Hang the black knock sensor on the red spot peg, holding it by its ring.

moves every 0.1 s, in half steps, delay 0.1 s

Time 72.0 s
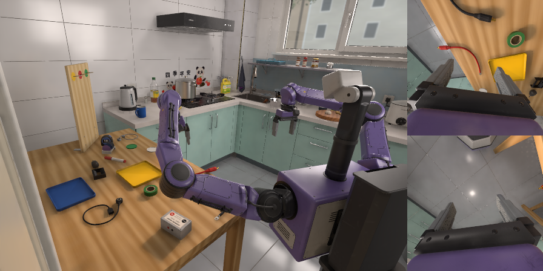C521 R606602519500600500405500470094e679560479 L468604475511595528404518479093e480596389

L387542445508506502470
L386546447501506504500
L386550447495506505500
L389554446486504507500
L390558442479504510500
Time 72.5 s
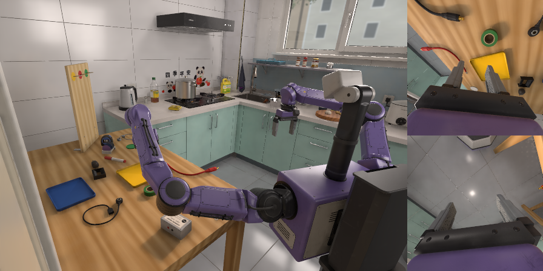C521 R606602519500600500405500470094e679560479 L440615461512595530403517485049e480601386

L394562441473502511500
L398568442469502512500
L407578446468500514500
L422582453470500514500
L444578466475500513500
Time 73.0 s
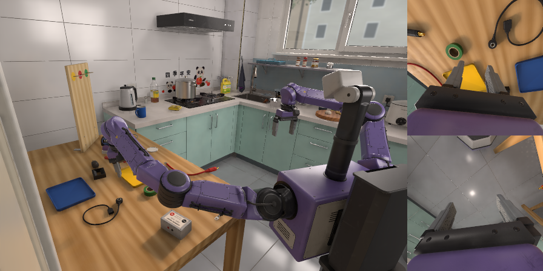C521 R606602519500600500405500470094e679560479 L420629450505599511402507484049e479599394

L463566480481500510500
L483542492488500508500
L494518499
hold
hold
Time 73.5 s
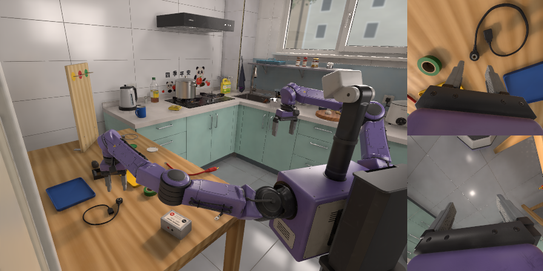C521 R606602519500600500405500470094e679560479 L413640446500600500401500484049e479600396

hold
hold
hold
L502498502
hold
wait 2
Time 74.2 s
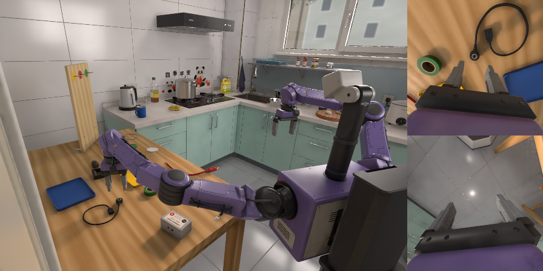C521 R606602519500600500405500470094e679560479 L413640446500600500401500484049e479600396

L506516493500504500500
L510530484500508498500
L510546482500510498500
L505550487500508498500
L503548496
L500542498500502500500
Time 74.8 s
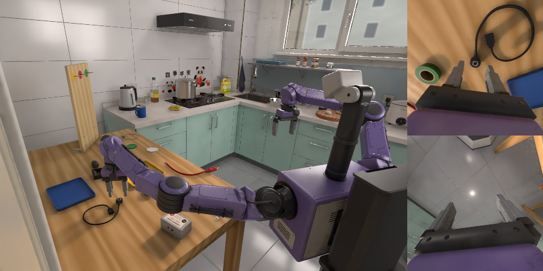C521 R606602519500600500405500470094e679560479 L415649444501600500401501489049e479605390

L500530500
L500522498
hold
hold
hold
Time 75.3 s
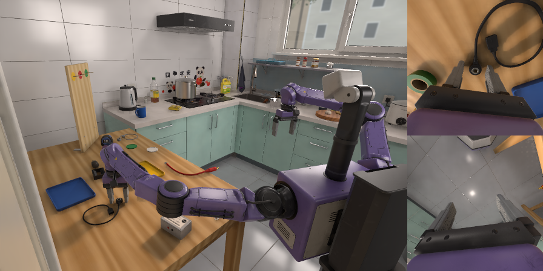C521 R606602519500600500405500470094e679560479 L415654443500600500401500489049e478606389

L500500500500500500460
L500500500500500500460
L500500500500500500460
L502500500500500500473
hold
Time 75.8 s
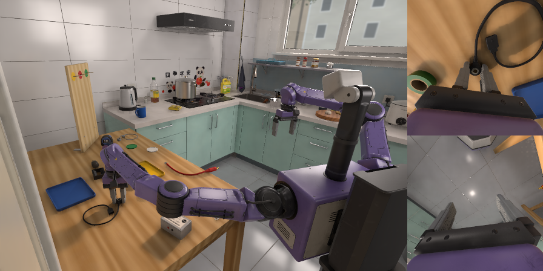C521 R606602519500600500405500470094e679560479 L415654444500600500401500489027e478606389

hold
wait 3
L501468504502500502500
L502436509505498505500e500498498
L505400517514496511500
L504386519521492515500
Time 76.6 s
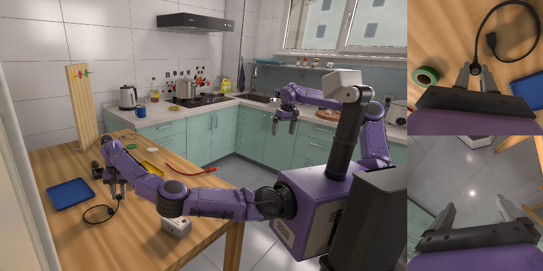C521 R606602519500600500405500470094e679560479 L415645445497600504401498489027e479606389

L504380521529488516500
L502384521533486517500
L501388523535484518500
L502388521535482518500
L502388521535482518500
